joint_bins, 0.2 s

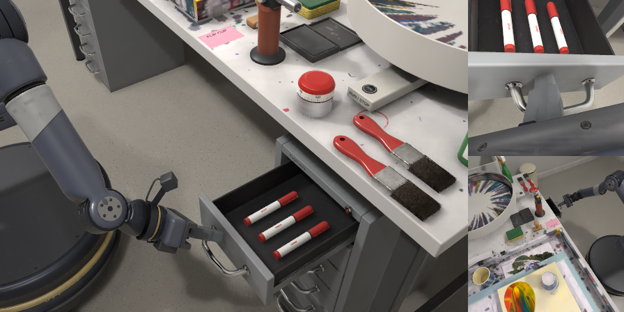R joints 80 76 58 84 45 -159, 330 -635 62, 77 -33 -54, -1 -86 51, 0. Torso joints 281. Camera 76 -1088 793, 39 59 -71, 83 -56 -1

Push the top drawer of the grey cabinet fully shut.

116 131 120 130 120 136 1 128
